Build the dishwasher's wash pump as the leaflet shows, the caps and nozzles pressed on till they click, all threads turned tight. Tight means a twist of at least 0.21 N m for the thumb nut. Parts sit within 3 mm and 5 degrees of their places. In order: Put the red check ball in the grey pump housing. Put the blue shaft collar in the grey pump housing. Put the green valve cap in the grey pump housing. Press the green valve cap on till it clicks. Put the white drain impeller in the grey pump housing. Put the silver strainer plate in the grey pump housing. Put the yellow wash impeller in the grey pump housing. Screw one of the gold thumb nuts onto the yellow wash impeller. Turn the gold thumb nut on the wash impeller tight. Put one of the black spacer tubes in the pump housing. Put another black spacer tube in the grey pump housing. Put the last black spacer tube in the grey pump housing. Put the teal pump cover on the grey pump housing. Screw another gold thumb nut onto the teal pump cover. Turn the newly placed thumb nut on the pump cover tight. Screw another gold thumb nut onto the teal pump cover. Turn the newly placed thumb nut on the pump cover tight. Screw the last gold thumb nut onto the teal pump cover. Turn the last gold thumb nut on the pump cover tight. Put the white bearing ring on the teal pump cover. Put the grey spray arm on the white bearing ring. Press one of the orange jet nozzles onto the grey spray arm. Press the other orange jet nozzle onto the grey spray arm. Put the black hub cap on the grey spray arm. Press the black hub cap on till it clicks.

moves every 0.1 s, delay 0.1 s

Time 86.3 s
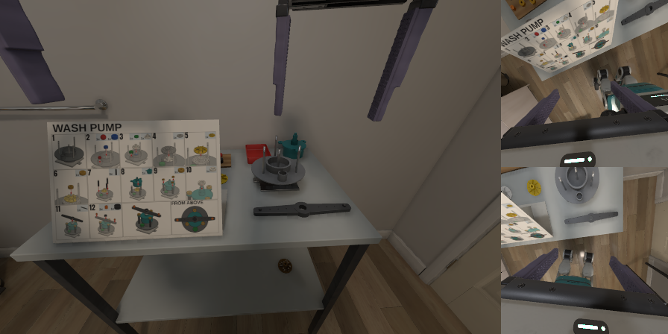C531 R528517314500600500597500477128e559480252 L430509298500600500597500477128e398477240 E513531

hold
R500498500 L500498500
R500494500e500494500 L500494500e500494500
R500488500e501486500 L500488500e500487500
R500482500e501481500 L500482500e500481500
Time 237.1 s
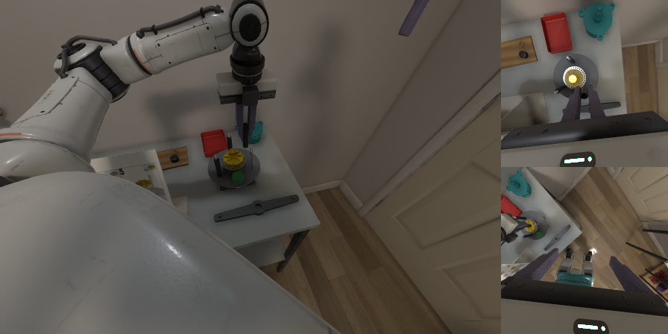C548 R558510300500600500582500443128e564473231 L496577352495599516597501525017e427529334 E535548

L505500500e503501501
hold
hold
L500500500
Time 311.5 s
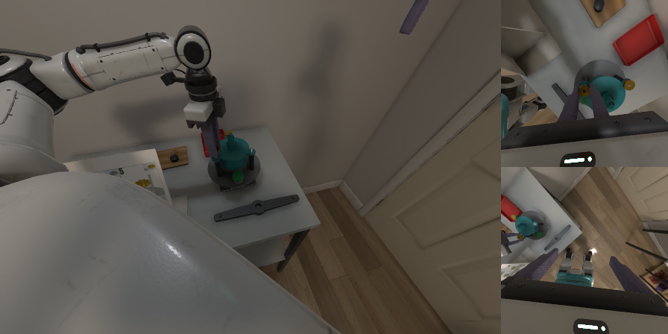C548 R558510300500600500582500443128e564473231 L472589343500600500518500598025e401532321 E535548

L500509500
L499509499
L500507500
L500503500
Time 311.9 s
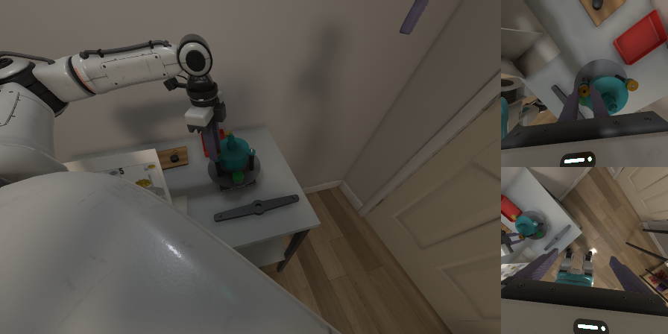C548 R558510300500600500582500443128e564473231 L472593343499600500520500598025e401532321 E535548

hold
hold
L500500500501513499500
L500500500500527499500
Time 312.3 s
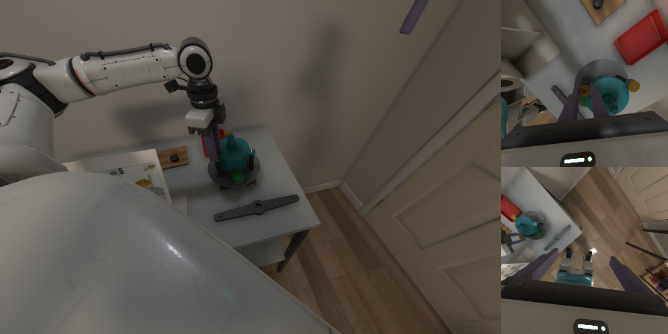C548 R558510300500600500582500443128e564473231 L472593343500600500522500597025e401533321 E535548

L500500500500542500500
L500501500501553500500
L500501500500559500500
L500501500500560500500e501499500
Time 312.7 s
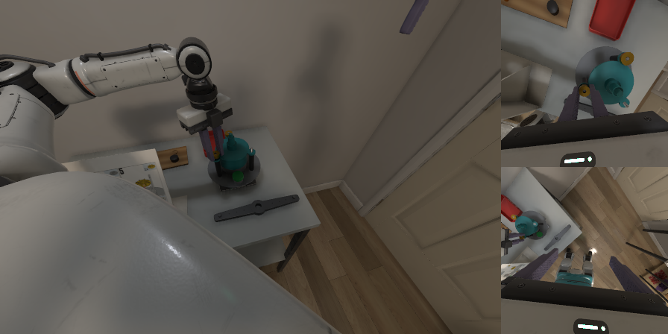C548 R558510300500600500582500443128e564473231 L472593343500600500578500562025e400533321 E535548

L499501500500560500500
L499501500500560500500
L499501501500560500500
L499501501501560500500
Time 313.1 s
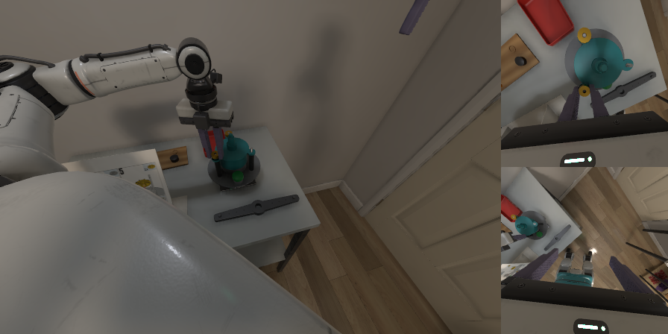C548 R558510300500600500582500443128e564473231 L471593343500600500597500477025e400534321 E535548

L499501501501559500500e501497499
L499501501500559500500
L499501501501560501500
L499501501501560501500
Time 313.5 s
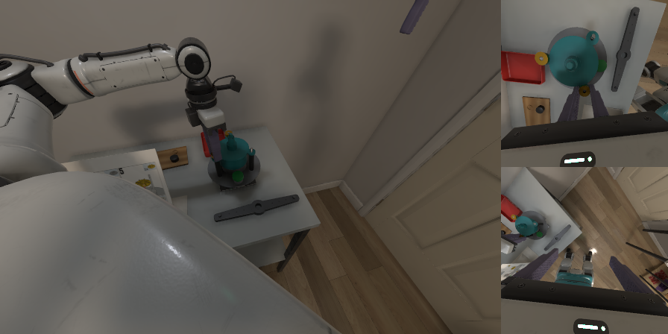C548 R558510300500600500582500443128e564473231 L471593343500600500543500410025e400533321 E535548

L499501501500560500500
L500501501501560500500
L500501501501560500500e501499500
L500501501501560500500
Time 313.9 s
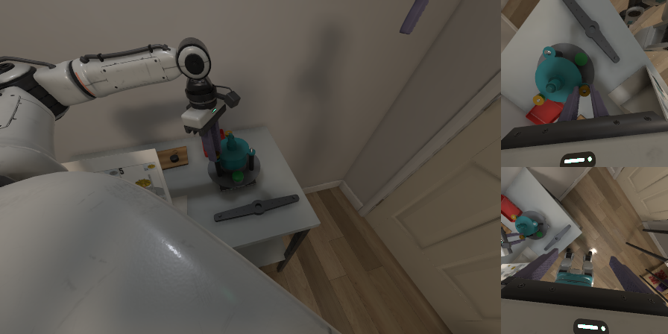C548 R558510300500600500582500443128e564473231 L471594343500600500456500410025e400534321 E535548

L500501501501560500500
L500500501501560500500
L500500501501560500500e500498499
L500500501501560500500
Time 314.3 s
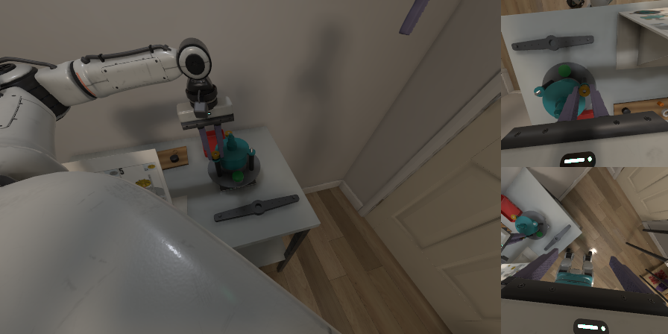C548 R558510300500600500582500443128e564473231 L472594343500600500402500479025e400534321 E535548

L500500501501560500500
L500501501501558500512
L500501501501547500500
L500501501500532500500
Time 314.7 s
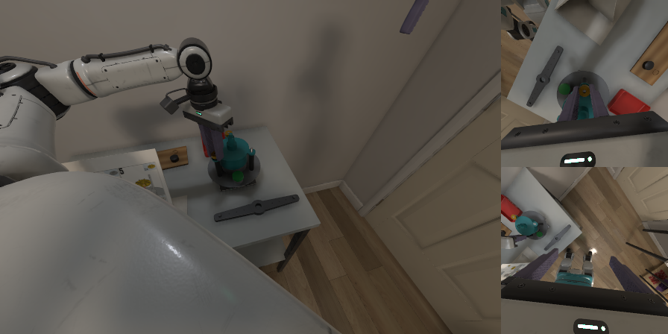C548 R558510300500600500582500443128e564473231 L472594344500600500421500561025e400534321 E535548

L500501501500506500500
L500500499500480500500
L500499499501459500500e500497499
L500500500501447500500
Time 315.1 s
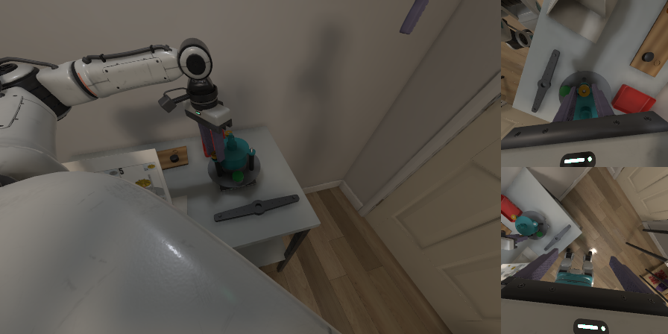C548 R558510300500600500582500443128e564473231 L472594343500600500418500557037e401534321 E535548

L500500500500442500500
L500500500500440499500
L500500500500440499500
L500500500500440500500e499497499
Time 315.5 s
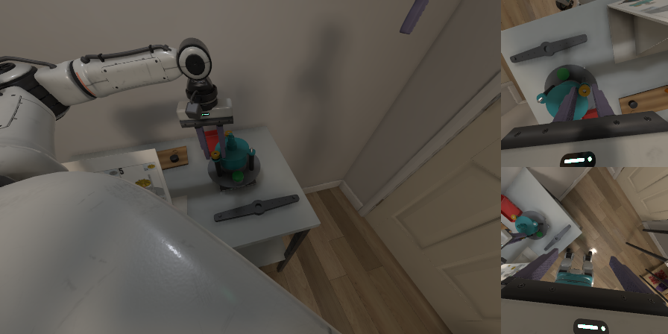C548 R558510300500600500582500443128e564473231 L472594344500600501403500474037e400534321 E535548

L500500500500440500500
L501500500500440500500
L500500500499440500500
L500500500500440500500
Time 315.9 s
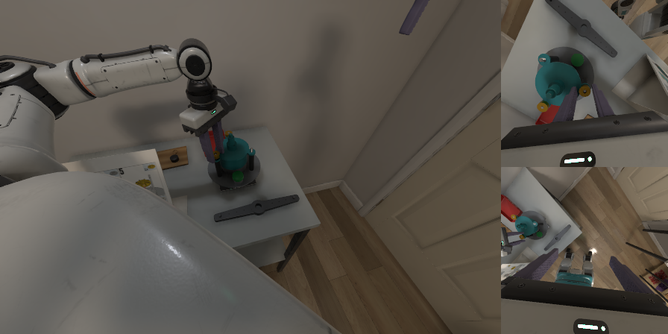C548 R558510300500600500582500443128e564473231 L472594344500600501460500408037e400534321 E535548

L500500500500441500500
L500500500500441500500e499497499
L500500500500440500500
L500500500500440499500
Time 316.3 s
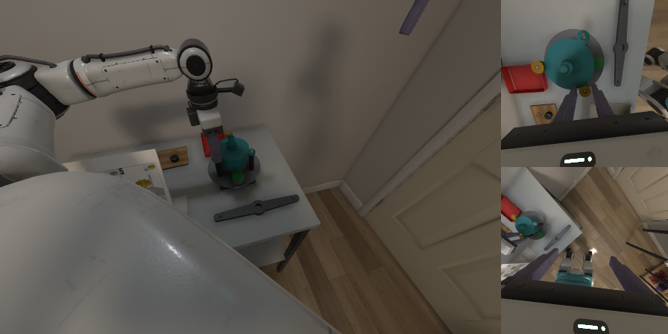C548 R558510300500600500582500443128e564473231 L472594344500600501547501412037e400534321 E535548

L499500500500440499500
L499500500500440500500
L500500499499440500500
L501500500500440499500e500498499
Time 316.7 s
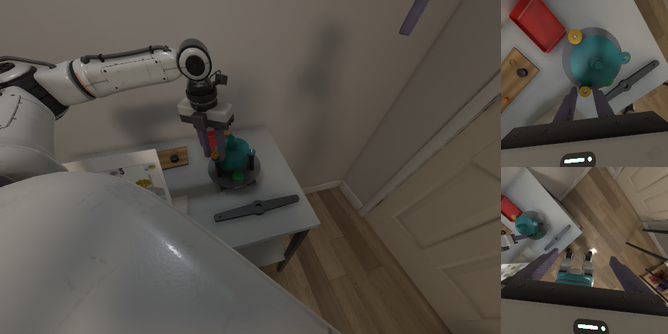C548 R558510300500600500582500443128e565473231 L471594344500600501598500482037e400534321 E535548

L500500500500440500500
L500500500500441500500
L500500500500441500500
L500500500500442499477
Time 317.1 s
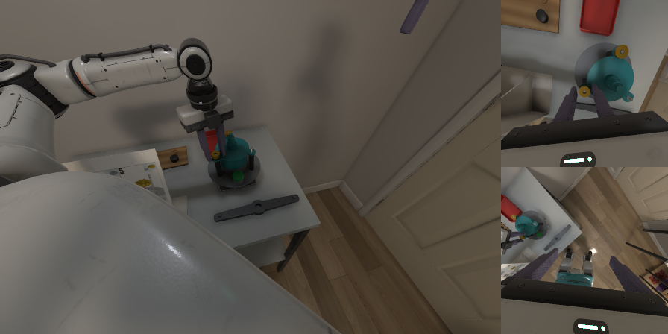C548 R558510300500600500582500443128e564473231 L471594344500600500576500565037e400533321 E535548

L500500500500453499500e500498499
L500500500500467500500
L500500500500483500500
L501500500500494500500
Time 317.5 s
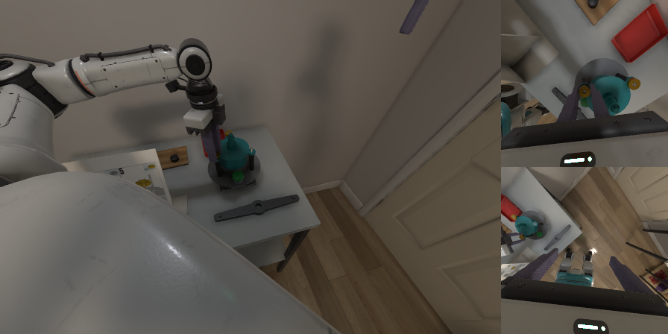C548 R558510300500600500582500443128e564473231 L471594343500600500524500597027e400533321 E535548

hold
hold
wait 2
L501500500500513500500
L501500500500528500500
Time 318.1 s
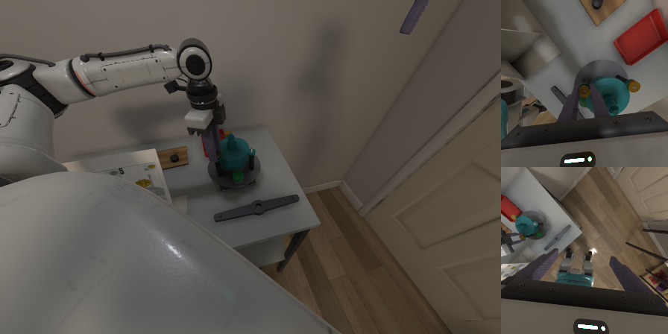C548 R558510300500600500582500443128e564473231 L471594343500600500521500598027e400533321 E535548

L501500500500543500500
L501500500500554500500
L500500500500559500500e500497499
L500500500500561500500
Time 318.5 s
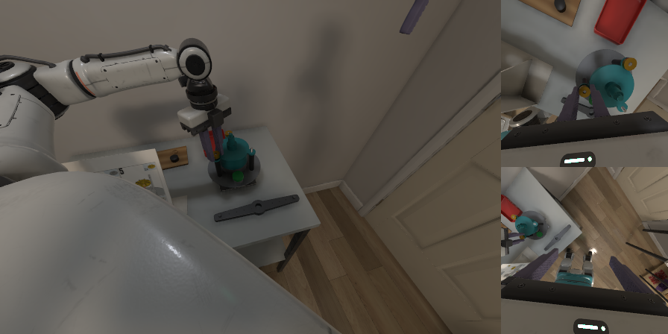C548 R558510300500600500582500443128e564473231 L472594343500600500572500570027e400534321 E535548

L500500500500561500500
L500500500500560500500
L500500500500559500500
L500500500500559500500
